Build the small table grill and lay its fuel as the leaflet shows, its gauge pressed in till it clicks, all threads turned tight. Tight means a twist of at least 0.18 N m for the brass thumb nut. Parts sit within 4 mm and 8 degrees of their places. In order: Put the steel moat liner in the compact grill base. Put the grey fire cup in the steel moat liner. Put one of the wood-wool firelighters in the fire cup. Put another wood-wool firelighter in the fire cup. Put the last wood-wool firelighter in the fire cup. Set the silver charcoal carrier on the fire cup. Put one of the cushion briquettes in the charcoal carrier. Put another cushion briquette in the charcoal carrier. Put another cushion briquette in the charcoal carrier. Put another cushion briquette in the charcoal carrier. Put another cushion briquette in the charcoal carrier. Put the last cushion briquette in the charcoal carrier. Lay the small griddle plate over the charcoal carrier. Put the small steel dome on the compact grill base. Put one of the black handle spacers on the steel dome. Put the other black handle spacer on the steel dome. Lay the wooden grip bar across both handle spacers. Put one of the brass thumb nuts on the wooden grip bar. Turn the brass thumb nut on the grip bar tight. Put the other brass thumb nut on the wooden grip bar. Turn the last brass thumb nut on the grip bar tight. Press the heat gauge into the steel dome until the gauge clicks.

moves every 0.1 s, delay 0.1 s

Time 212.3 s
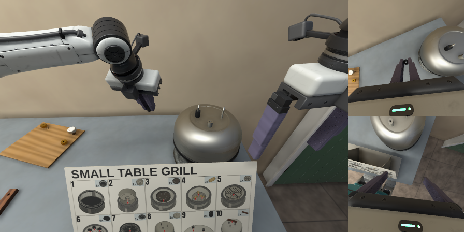C539 R558563297500600500599500516128e618505254 L483576353511588545597501475016e403522295

L562480496500507500500e550487515
L562480496501507500500e551489511
L562481495501507499500e552489507
L563483495500507499500e553491503
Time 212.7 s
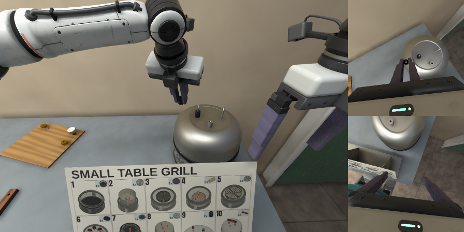C539 R558564297500600500599500516128e618505254 L510567351515589544594501466016e425516301

L562486496500506499500e555494500
L557495496501506499500e551499498
L550503497501505499500
L534512498501504499500
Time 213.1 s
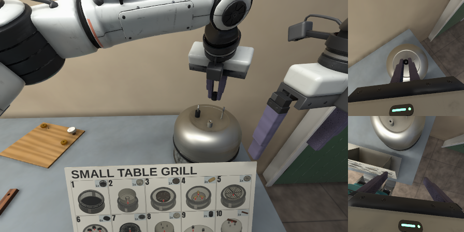C539 R558563297500600500599500516128e618505254 L536563349519589542591500458016e448513302

L518518499
L506514500
hold
hold
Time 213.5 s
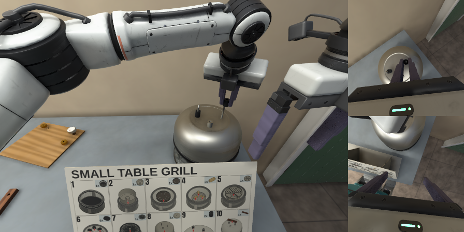C539 R558563297500600500599500516128e618505254 L543569349521588542590500456016e457517301

hold
L499500501
L499501502
L499502501
L499503500
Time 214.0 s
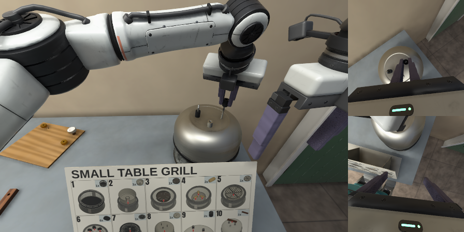C539 R558563297500600500599500516128e618505254 L543569349521588542590500456016e456517301

L499504500
L500505501
L500506500
L500506500
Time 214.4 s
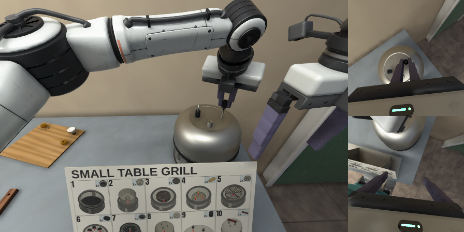C539 R558563297500600500599500516128e619505254 L543571349521588542590500456016e456518302

L500506500
L500505500
hold
L500501500
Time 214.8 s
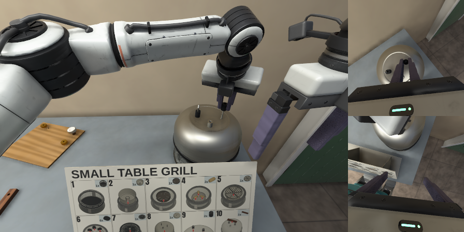C539 R558563297500600500599500516128e618505254 L543573349521588542590500456016e456519302

hold
hold
L500507500
L500515500
L500521500
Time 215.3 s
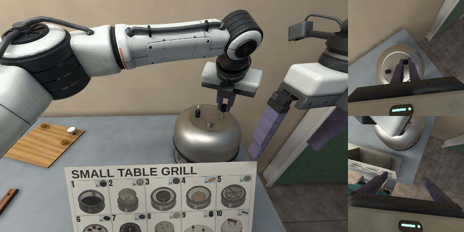C539 R558563297500600500599500516128e618505254 L543575349521588542590500456016e456520302

L500522500e500507502
L500515500
L500507500500500500511
hold
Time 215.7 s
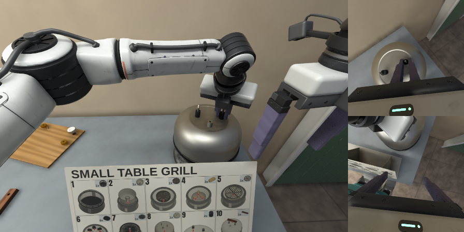C539 R558563297500600500599500516128e618505254 L543582349521588542590500456016e455523303

hold
hold
hold
hold
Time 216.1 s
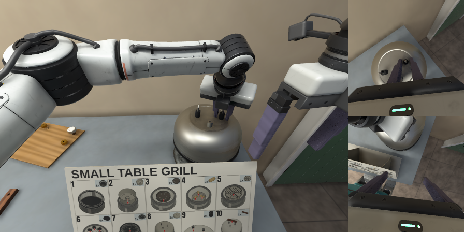C539 R558563297500600500599500516128e618505254 L543583349521588542590500456027e455523303

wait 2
L500489500
L500476500
L497463499
L490458497499500501515
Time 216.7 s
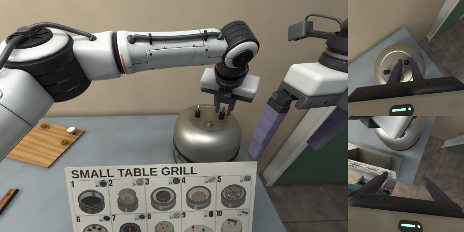C539 R558563297500600500599500516128e618505254 L542576349521588542590500456027e455521303

L474469493498498501500e480481498
L458486488497497501500e463487501
L446502485496496502500e452496502
L441513484495495502500e448502501
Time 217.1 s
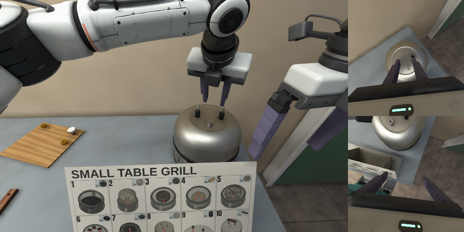C539 R558563297500600500599500516128e618505254 L529565345519590540591500458042e446514302

L439520483495495502500e446507498
L438523483495495502500e447511495
L438525483495495503500e448511491
L439525482495495502500e450512487
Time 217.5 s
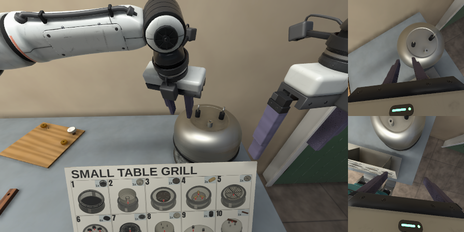C539 R558563297500600500599500516128e619505254 L503573338514592536594500465042e423517301

L439524482495495502500e449513482
L439524482495495502500e451514478
L439524482494495502500e452515474
L439524482494495502500e453516469
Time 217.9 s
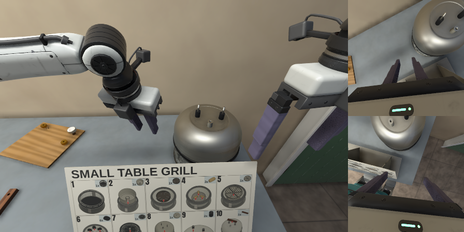C539 R558563297500600500599500516128e619505254 L477583331509595531596500472042e400522293

L439523482495496502500
L440523483495496502500
L440522483495495502500
L440523483495495502500
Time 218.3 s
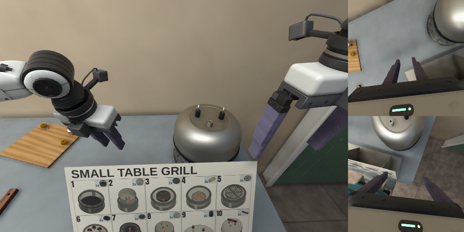C539 R558563297500600500599500516128e619505254 L450593323506597524598500478042e380530278

L440523482495495502500
L440522482495495501500
L440522483495495501500
L440522483495495501500
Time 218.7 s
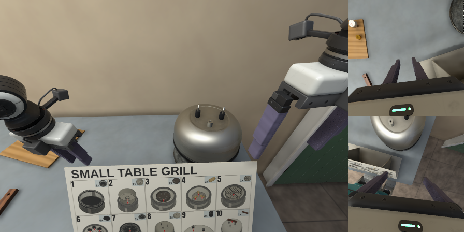C539 R558563297500600500599500516128e619505254 L424603315503598518599499485042e367537256

L441522483495495501500
L441522483496495502500
L440521483496495502500
L440521483495495501500e499505469
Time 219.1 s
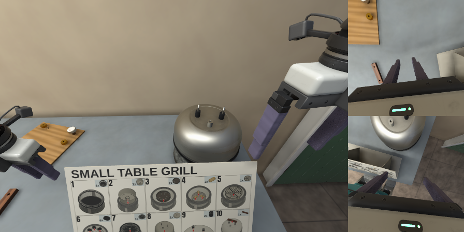C539 R558563297500600500599500516128e619505254 L398613308501599511600500493042e363541236

L441522483495496500500e501505475
L442522483496496501500e501503480
L444520484496495501500e501501487
L448519485496496501500
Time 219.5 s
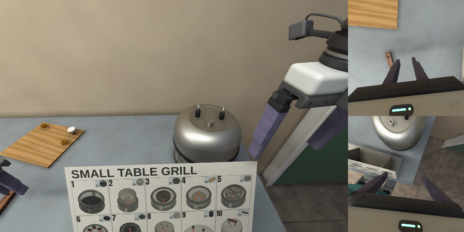C539 R558563297500600500599500516128e618505254 L373622300501600504600499499042e362542225

L460514488497497501500
L474509492498498501500
L488504497
hold
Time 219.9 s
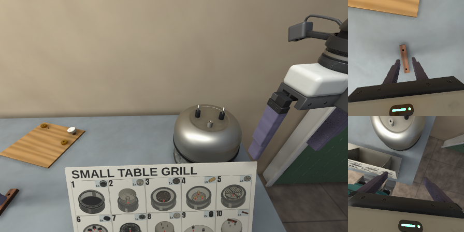C539 R558564297500600500599500516128e619505254 L357628296500600500600500503042e363542223

L500500500
hold
hold
L499502497
L498506495
